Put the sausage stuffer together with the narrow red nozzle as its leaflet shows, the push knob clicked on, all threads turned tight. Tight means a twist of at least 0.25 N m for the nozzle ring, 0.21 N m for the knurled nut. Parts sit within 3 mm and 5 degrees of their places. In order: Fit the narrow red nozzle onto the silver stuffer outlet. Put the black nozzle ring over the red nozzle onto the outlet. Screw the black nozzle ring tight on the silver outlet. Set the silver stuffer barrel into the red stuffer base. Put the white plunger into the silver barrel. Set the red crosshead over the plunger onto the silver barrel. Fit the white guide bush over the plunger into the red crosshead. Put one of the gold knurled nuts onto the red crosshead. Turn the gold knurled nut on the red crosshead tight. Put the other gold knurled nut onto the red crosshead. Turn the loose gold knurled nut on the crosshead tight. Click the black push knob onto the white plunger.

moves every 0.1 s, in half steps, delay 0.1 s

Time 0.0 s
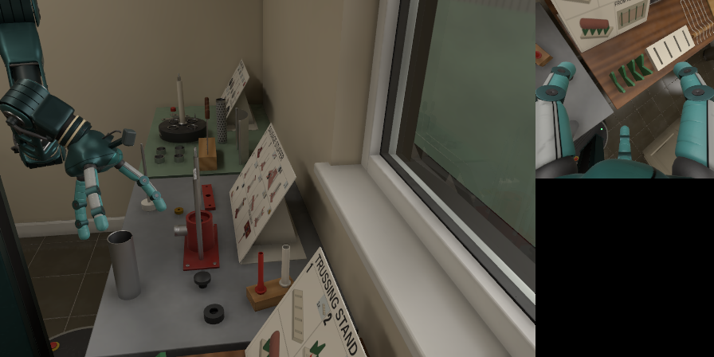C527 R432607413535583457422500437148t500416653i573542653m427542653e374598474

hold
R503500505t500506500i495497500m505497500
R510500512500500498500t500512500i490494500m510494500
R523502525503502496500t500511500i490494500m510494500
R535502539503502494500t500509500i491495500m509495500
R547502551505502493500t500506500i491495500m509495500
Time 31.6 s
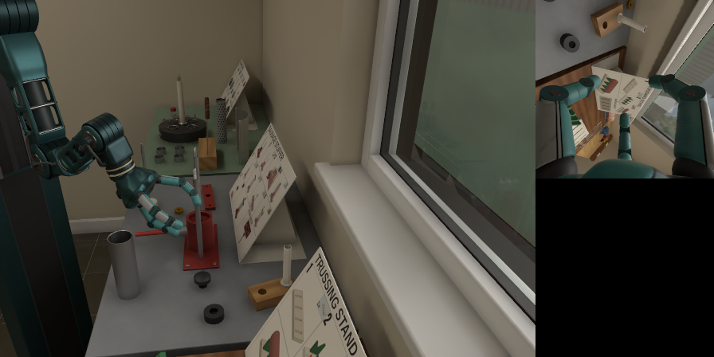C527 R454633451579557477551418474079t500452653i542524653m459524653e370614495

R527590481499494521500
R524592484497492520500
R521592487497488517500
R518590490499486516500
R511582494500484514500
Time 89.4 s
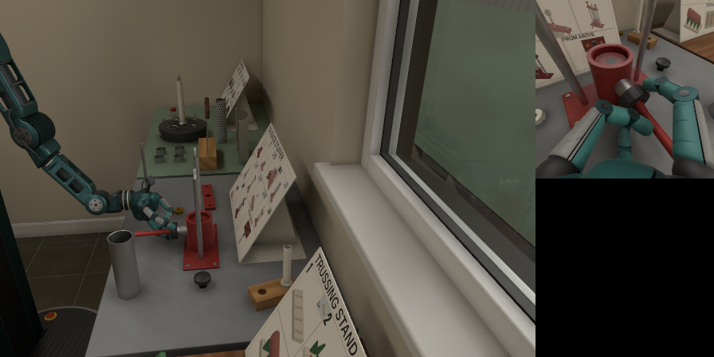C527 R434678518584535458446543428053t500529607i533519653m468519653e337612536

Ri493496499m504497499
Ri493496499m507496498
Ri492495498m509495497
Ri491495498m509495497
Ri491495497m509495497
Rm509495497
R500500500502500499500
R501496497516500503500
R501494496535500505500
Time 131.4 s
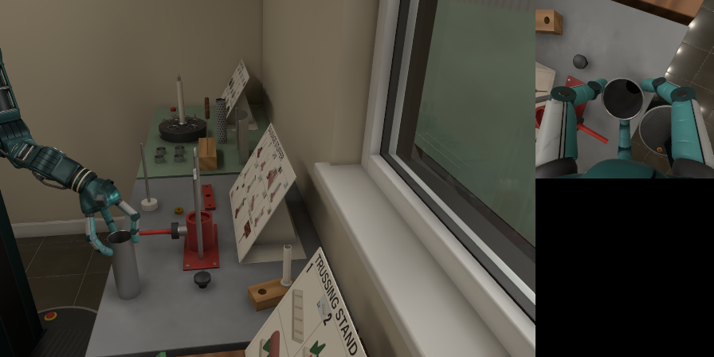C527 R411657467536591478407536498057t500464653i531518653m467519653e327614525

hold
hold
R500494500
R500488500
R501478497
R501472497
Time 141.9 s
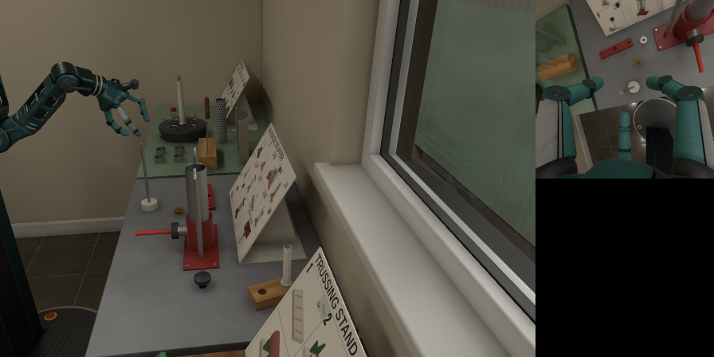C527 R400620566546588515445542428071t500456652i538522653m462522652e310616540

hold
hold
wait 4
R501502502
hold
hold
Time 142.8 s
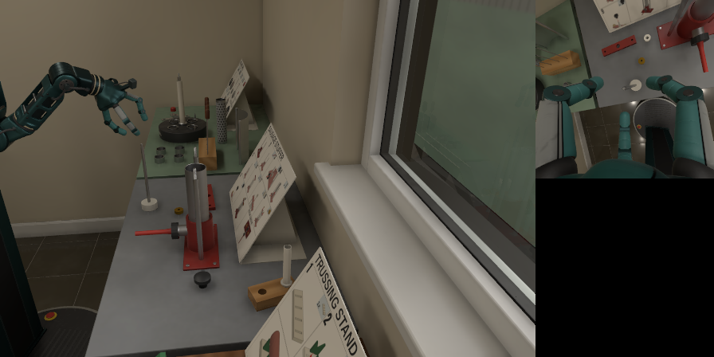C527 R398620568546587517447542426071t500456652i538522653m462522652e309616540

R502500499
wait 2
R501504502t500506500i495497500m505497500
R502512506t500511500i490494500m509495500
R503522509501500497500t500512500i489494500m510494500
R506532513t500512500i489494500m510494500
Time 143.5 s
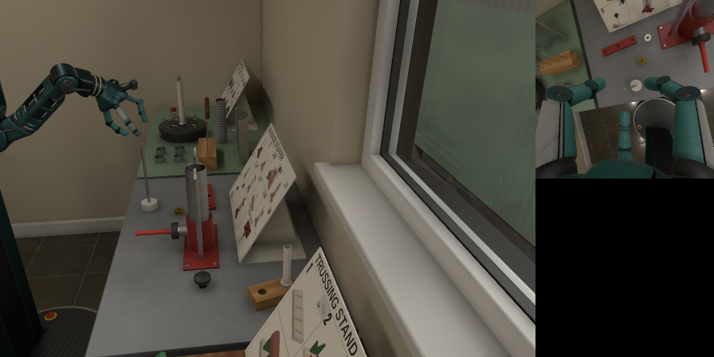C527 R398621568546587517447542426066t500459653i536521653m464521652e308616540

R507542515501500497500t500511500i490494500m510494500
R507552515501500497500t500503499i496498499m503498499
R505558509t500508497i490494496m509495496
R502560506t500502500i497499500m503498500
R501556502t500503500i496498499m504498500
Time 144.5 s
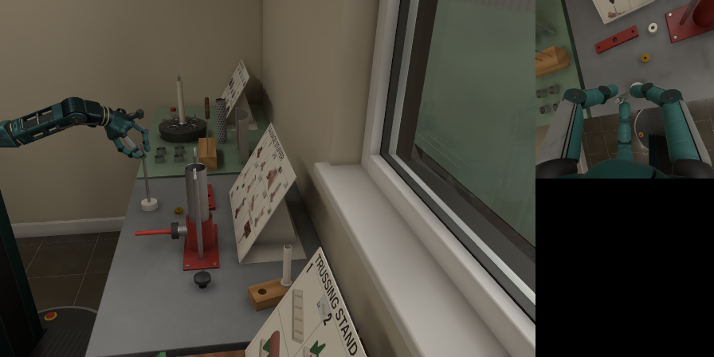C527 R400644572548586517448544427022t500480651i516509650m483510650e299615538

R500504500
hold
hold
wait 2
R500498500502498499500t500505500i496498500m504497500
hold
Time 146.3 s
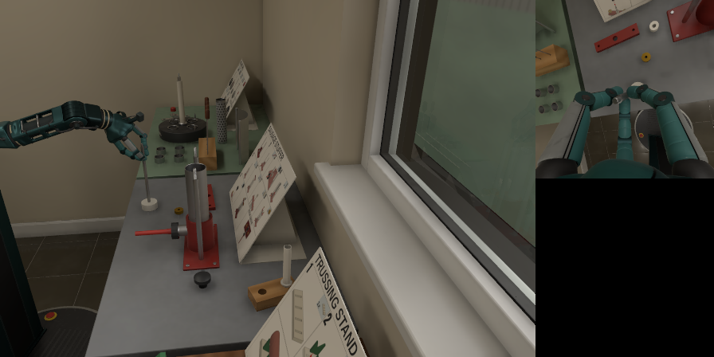C527 R400646572548586519448545427007t500489652i511506652m490506653e298615538

hold
Rt500516491
R500494500
R500488500
R500480500
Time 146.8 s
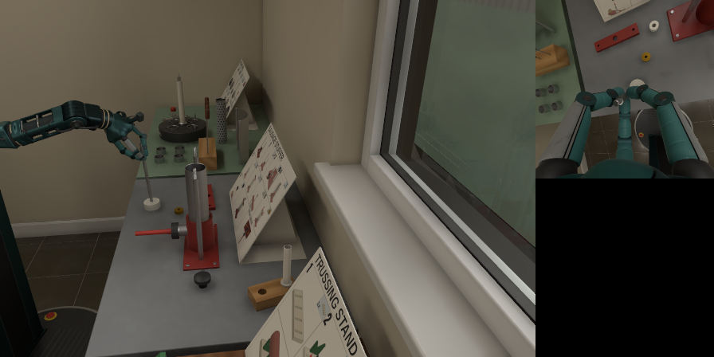C527 R400646572548586518448545427005t500490652i510506652m491505652e298615538

R500476500
R500476500
R500482500t500518489i477487483m523486482
R500490500t500520488i474485481m526485480
Rt500522486i472484478m528484477
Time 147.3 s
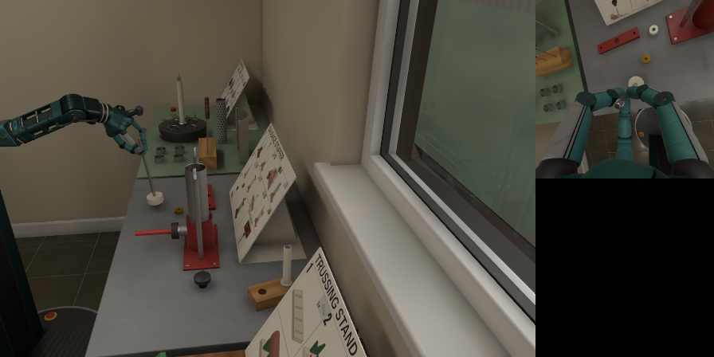C527 R400641572548586518448545427005t500491652i510506652m491505652e299615538

hold
hold
Rm528484477
hold
hold
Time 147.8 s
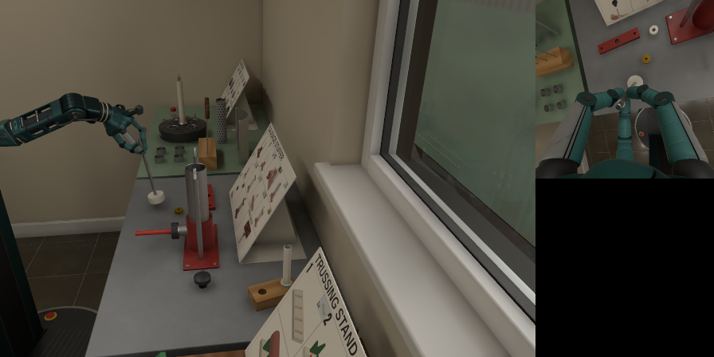C527 R400641572548586519448545427004t500491651i510506652m491505652e300615538

R508492499
R520486497
R540474493500502500500
R558464491499504503500
R574452488498506501500
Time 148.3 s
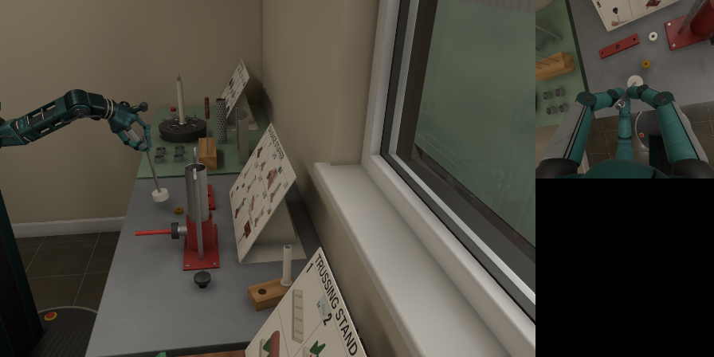C527 R404638571548586518448545427004t500491651i510506652m491505652e304616539

R582444485498508501500
R580440481499508498500
R578438480499508496500
R575436477498508494500t500521487i471484477
R572432476498508494500
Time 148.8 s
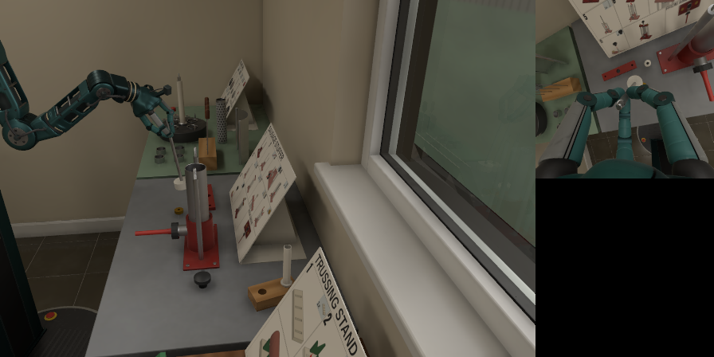C527 R426623567550586514443544430004t500491651i510506652m491505652e328615542

R571430472498508494500
R569430466498510494500
R566430463498510494500
R561428461498510494500
R555426456498510494500
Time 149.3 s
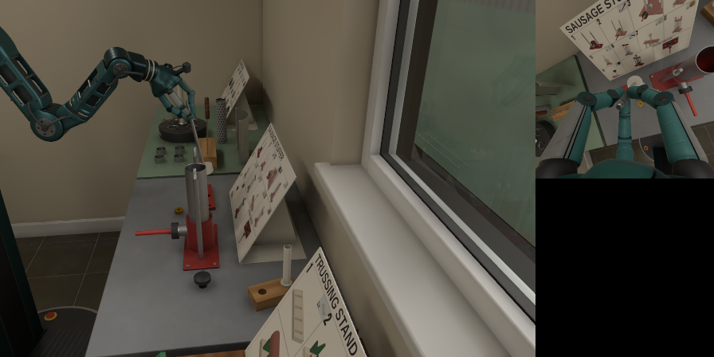C527 R444605558554584508440545434004t500491651i510506652m491505652e349608541

R551426451499510496500i471484477m529485478
R545428447499510496500i471484477m529485478
R540428442499512496500i471484477m529485478
R529432435499512498500m529485478
R519438430501514502500i471484476m529485477
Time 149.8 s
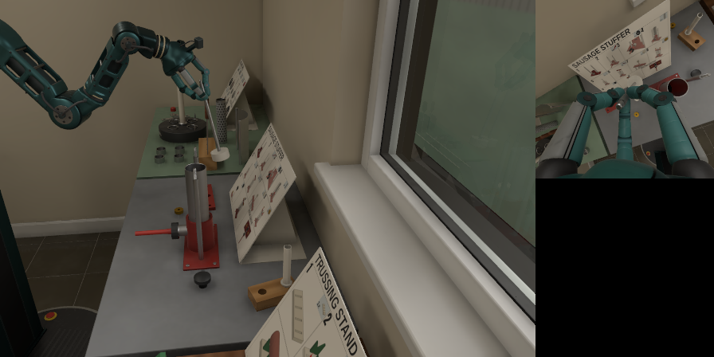C527 R456587545557582502435547440004t500491651i510506652m491505652e366597537

R506446424501514508500i471484476m529485477
R496454419503512514500i471484476m529485477
R484468421504512518500i471484476m529485477
R478480429504512520500i471484476m529485477
R475492445504510518500i471484477m529485478
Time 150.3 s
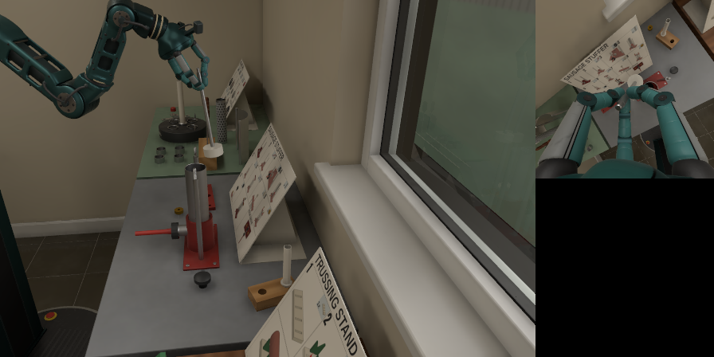C527 R456576527549587498425541448004t500491651i510506651m491505652e376586527

R478496459504506513500t500520487i471484476m529486477
R483500474503504509500i471484476m529486477
R490500484501502508500i471484476m529486477
R496500493i471484476m529486477
Ri471484476m529486477
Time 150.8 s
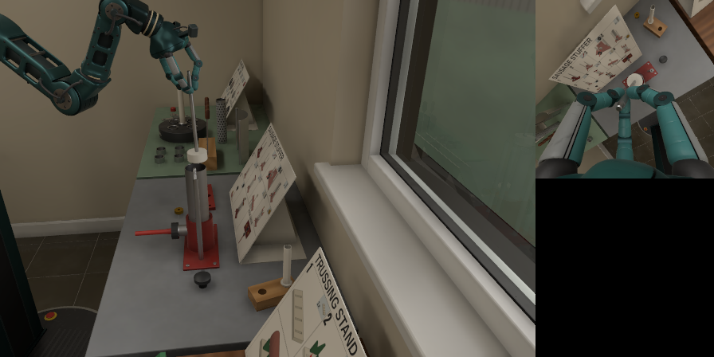C527 R451576517538592499418533453004t500491651i510506651m491505652e378582521

Ri471484477m529486478
Ri471484477m529486478
Ri471484476m529486477
Ri471484476m529486477
Ri471484476m529486477
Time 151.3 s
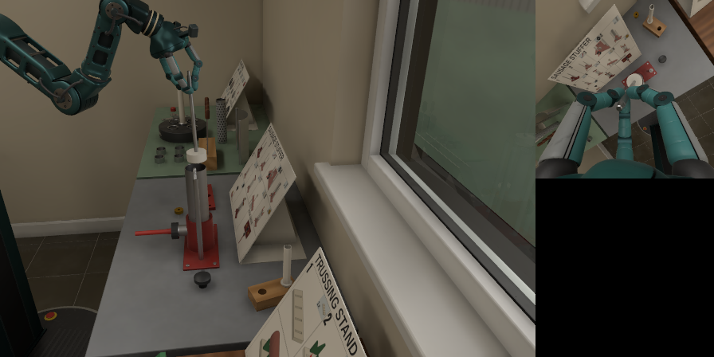C527 R451576516538592498418533453004t500491651i510506651m491505652e378582520

Ri471484477m529486478
Ri471484476m529486477
R498504501501500502500i471484476m529486477
R499508503i471484476m529486477
R499516503501500504500i471484476m529486477
R499522503i471484476m529486477
R501524502i471484476m529486477
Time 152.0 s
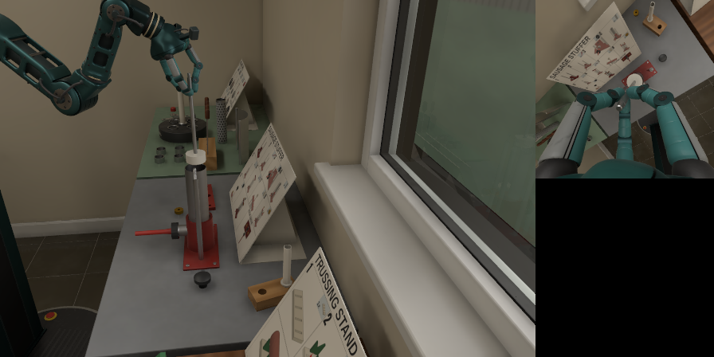C527 R451577517537593499418532453004t500491651i510506651m491505652e377582521

R501522502i471484476m529486478
R498518501i471485476m529487478
R498516501i471485476m529487478
R498518501499500503500i471485477m529487478
R502518499t501519488i471485477m529487478
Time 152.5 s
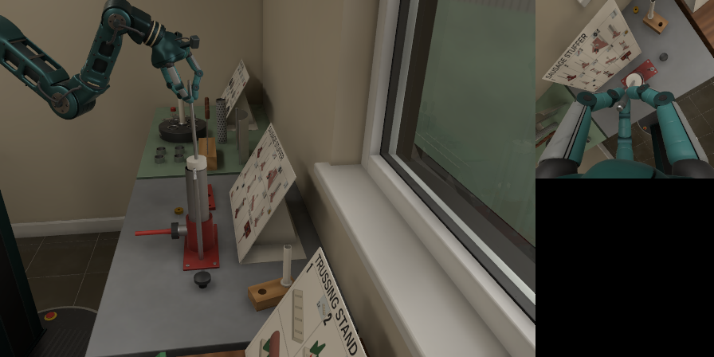C527 R451582517537593499418532453003t500492651i510506651m491505652e375585521

R504516501i470485477m529487478
Ri470485477m529487478
Ri470485477m529487478
Ri470485476m529487478
Ri470485476m529487478
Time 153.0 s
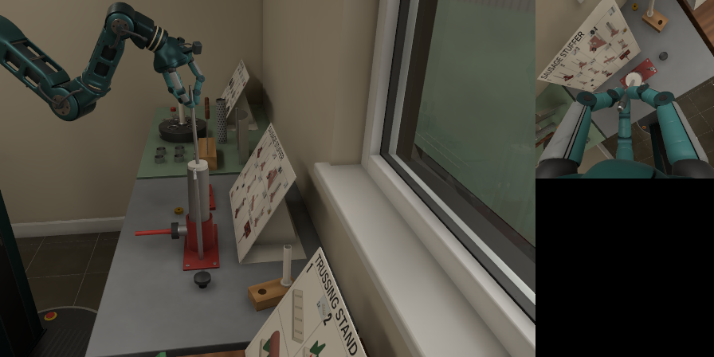C527 R452585517535594498417530453004t500491651i510506651m491505652e375586522

Ri470485476m529487478
Ri470485476m529487478
R500498500i470485476m529487478
Ri470485476m529487478
Ri470485476m529487478
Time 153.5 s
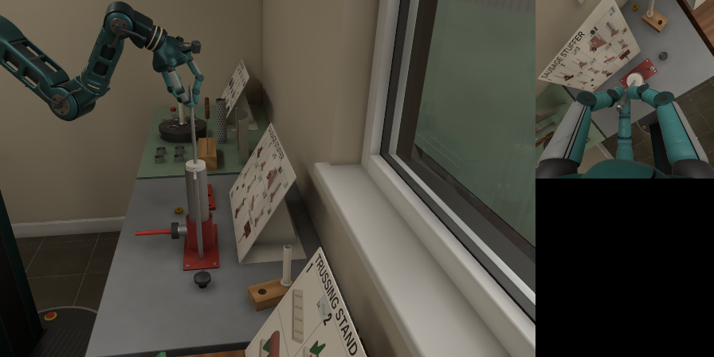C527 R451584517535594498417531453004t500491651i510506651m491505652e375586522

Ri470485476m530488478
R500498500t501519488i470485476m530488478
R500504500t501519488i470485476m530488478
R500514500t501519488i470485476m530488478
R500530500t501519488i470485476m530488478
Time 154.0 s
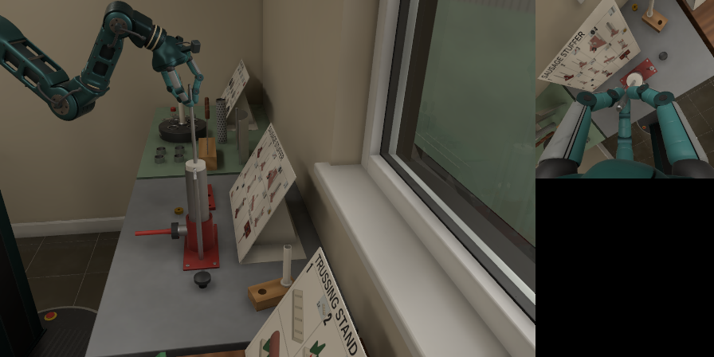C527 R451584517535593498417531453004t500491651i510506651m491505652e375586522

R500548500t501519488i470485476m530488478
R498562501t501519488i470485476m530488478
R498568501t501519488i470485476m530488478
R500570500t501519488i470485476m530488478
R500572500t501519488i470485476m530488478
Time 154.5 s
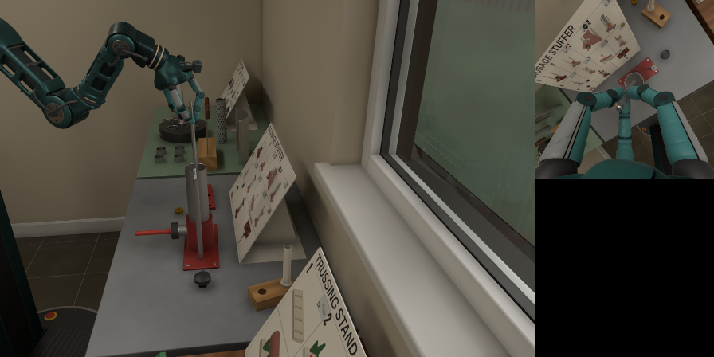C527 R451595517535594499417531453004t500491651i510506651m491505652e369592524

R500572500t501519488i470485476m530488478
R498572501t501519488i470485476m530488478
R498566501t501519489i470485476m530488478
R498558501t501519489i470485476m530488478
R500546500t501519489i470485476m530488478
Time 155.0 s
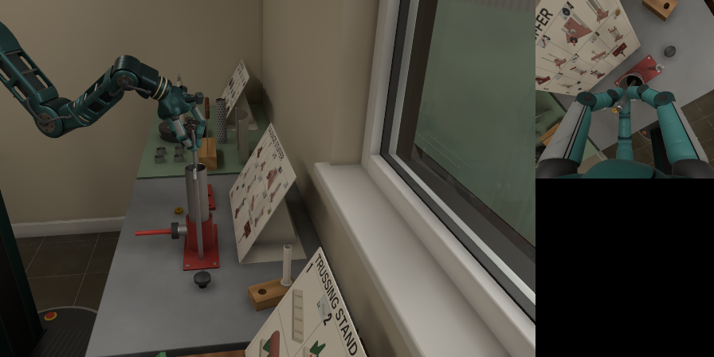C527 R451616517535594499417531453004t500491651i510506651m491505652e361599526

R500532500t501519488i470485476m530488478
R500520500t501519488i470485476m530488478
R498510501t501519488i470485476m530488478
R498506501t501519488i470485476m530488478
Rt501519488i470485476m530488478
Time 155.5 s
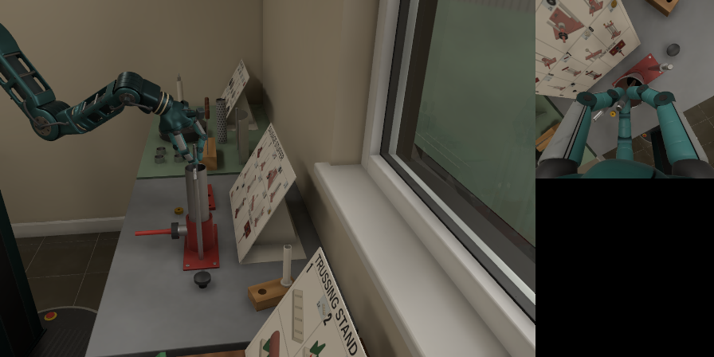C527 R451624517535593498417531453004t500491651i510506651m491505652e358602527

Rt501519488i470485476m530488478
Rt501519488i470485476m530488478
Rt501519489i470485476m530488478
Rt500510495i483492490m516494491
Rt500500499i499500500m501500500
Rt500499500i501500500m499500500
Rt500499500i501501500m499501500
Rt500499499i501501499m499501499
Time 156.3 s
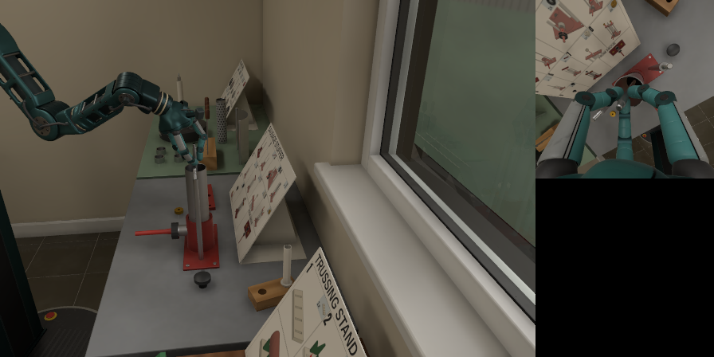C527 R451624517536593498417531453008t500489652i512507652m490506652e358602527

Rt500498499i501501499m498501499
Rt500490500i507504500m491505500
Rt500490501i509505501
Ri507504501
Ri502501501
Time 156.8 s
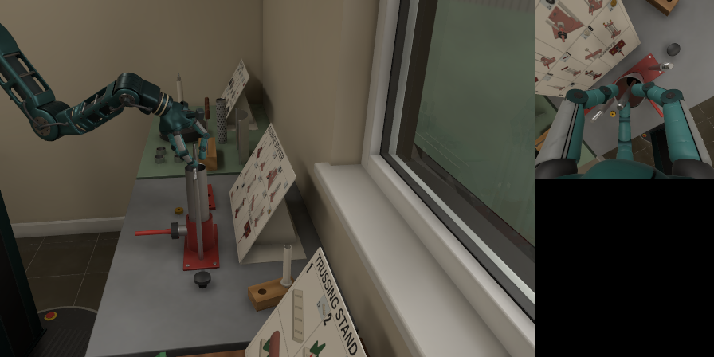C527 R451624517535594498417531453025t500479652i520511652m483510652e358602527

Ri499499500
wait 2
R500492500t500494500i505503500m495503500
R500484500t500488500i510506500m490506500
R500468500t500484500i514508500m486508500
R500456500t500482500i515509500m484509500
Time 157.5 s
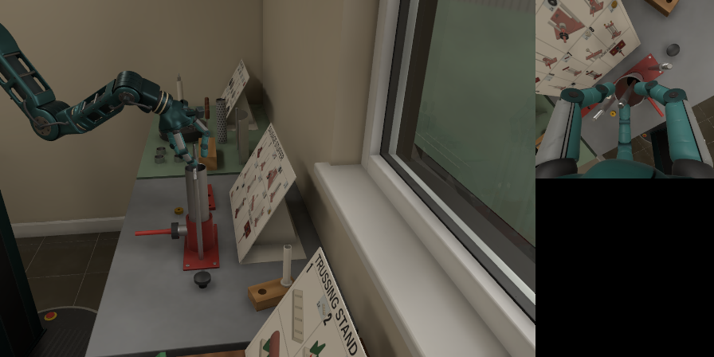C527 R451623517536593498417531453037t500472652i524514652m477513652e358601527

R500444500501500497500t500485500i514508500m486508500
R500440500499502496500
R498442501497502491500m495503500
R498448501495502485500
R498454501493502479500t500499500
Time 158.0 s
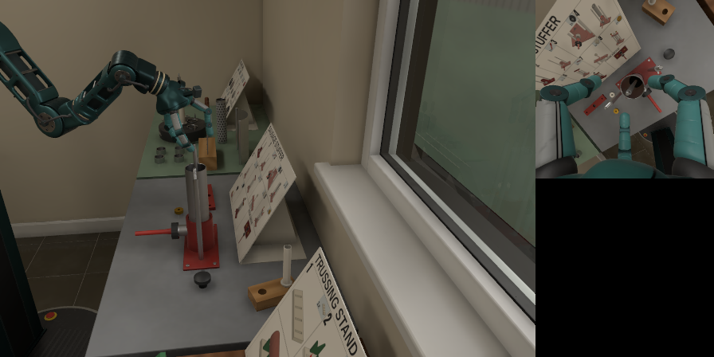C527 R451609517539592497418533454078t500453652i541524652m459523652e362599526

R498460501492502477500
R496466501492502477500
R498470501495502479500
R498478501495502485500
R500486500497500491500
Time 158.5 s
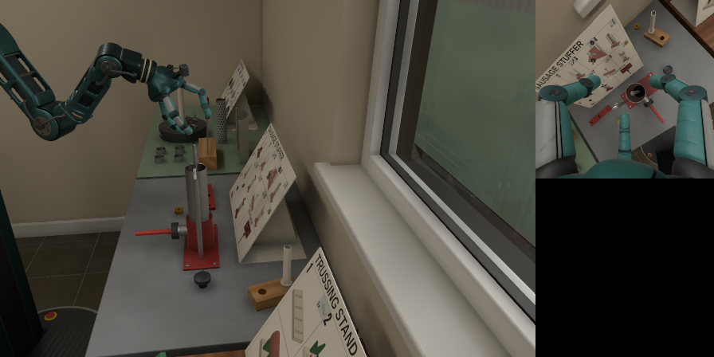C527 R451599517554584492424544453079t500452652i542524652m459524652e357602527

R500494500499500496500
hold
hold
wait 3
R502502499
hold
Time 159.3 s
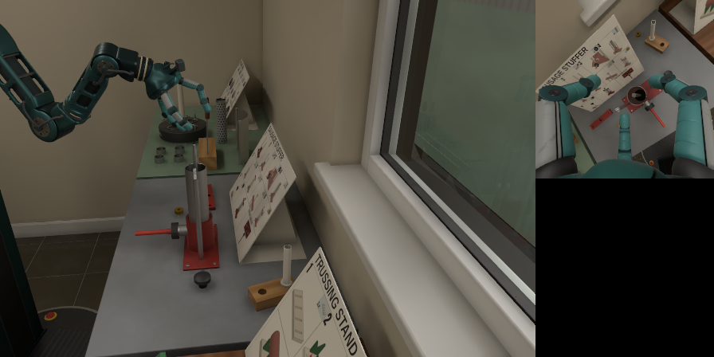C527 R451597517559580490427548452079t500452652i542524652m459524652e356603528

hold
hold
B501500502
B503500510
B507500522
R501500504 B511500535
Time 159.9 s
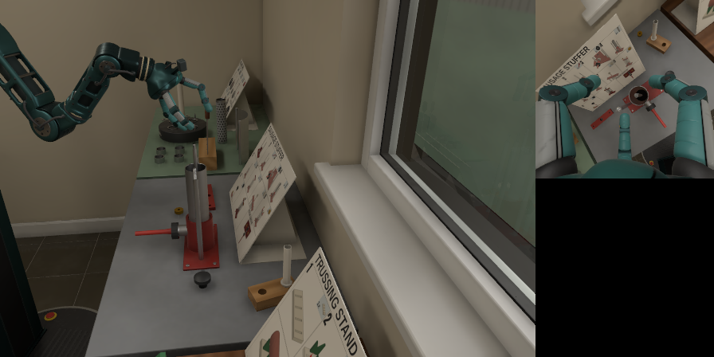C527 R452597519559580491427548451079t500452652i542524652m459524652e357603528

B515501546
B518501556
R503502503 B520501564
B522501571
R500500502 B524502577
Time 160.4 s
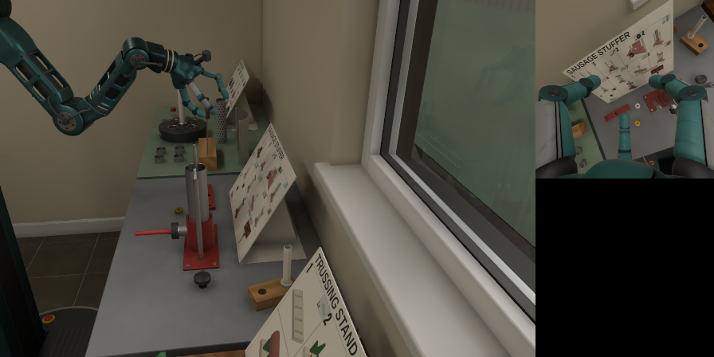C527 R461597547560580501436548440079t500452652i542524652m459524652e366603540

R500500502 B525502580
B526502581
B526502580
R500500502 B525502579
B523502575
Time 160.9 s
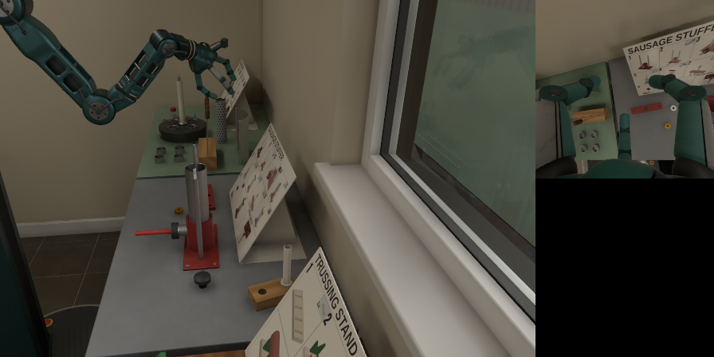C527 R466597600556580519458548423079t500452652i542524652m459524652e377603562

B522502570
B520501562
B517501553
B513501543
R500498496 B510501533
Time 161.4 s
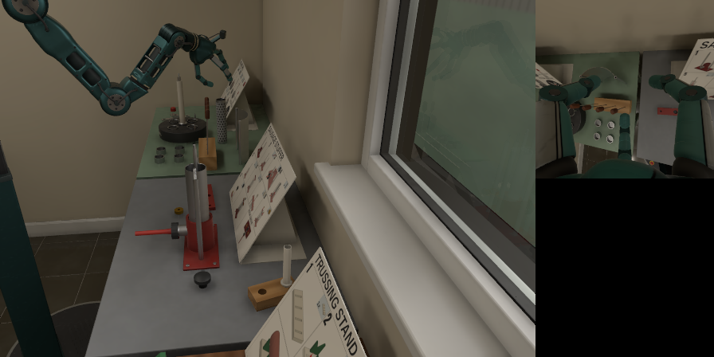C527 R459597638551580532477548415079t500452652i542524652m459524652e381603582

B506501520
R498498495
R500498496
hold
R501500498
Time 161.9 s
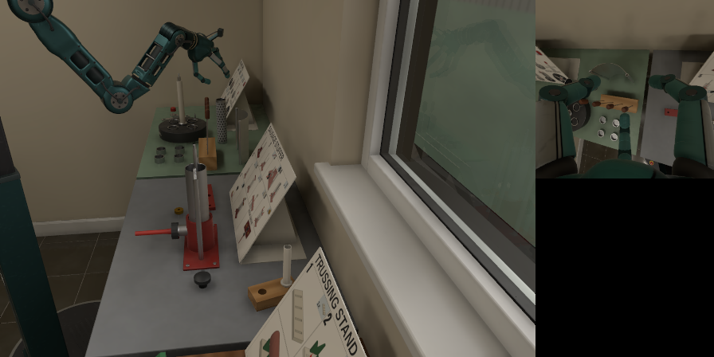C527 R456597645549580534481548414079t500452652i542524652m459524652e381603587

hold
hold
hold
hold
hold
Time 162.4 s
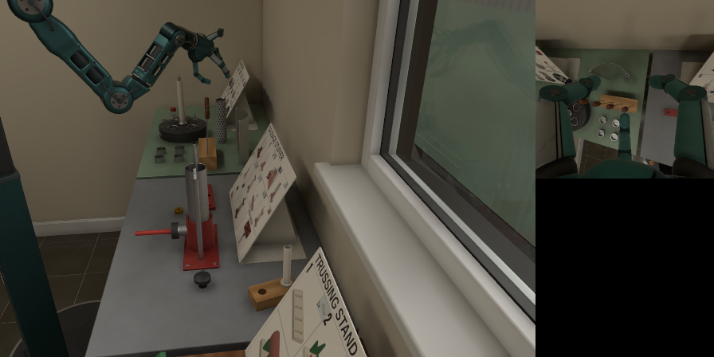C527 R456597646549580534481548414079t500452652i542524652m459524652e381603587

R510504494495500496500 B500500500
R522512486489498490500
R543522472477494482500
R559530460469490476500
R572534448461482475500
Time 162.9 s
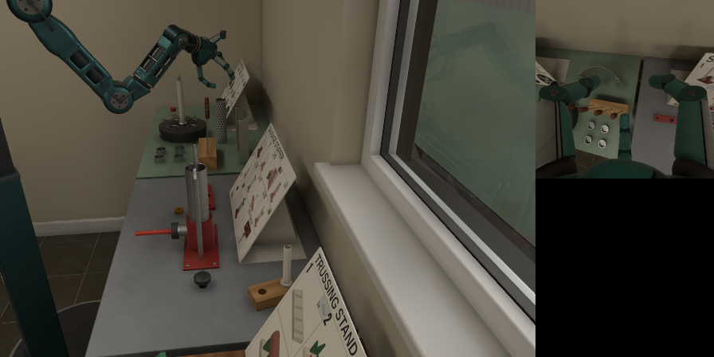C527 R462600641555579527487540409079t500452652i542524652m459524652e382602586

R576534444459474475500
R573528442459466480500
R565524445462460486500
R555518451466454492500
R545514457466452497500
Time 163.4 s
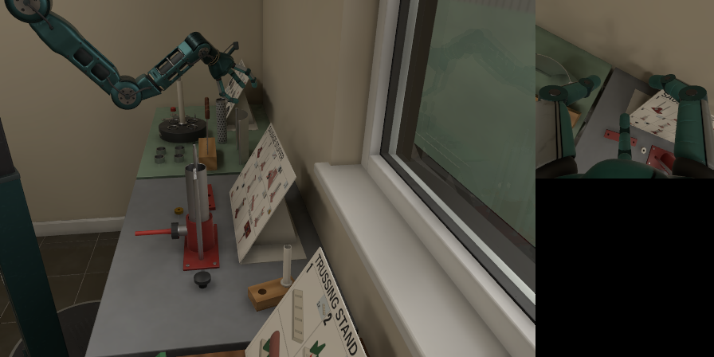C527 R481608627563576517519506402079t500452652i542524652m459524652e391598582

R535510464468452498500
R528508469468452498500
R523508476465450494500
R518508482464452492500
R511510486462452491500
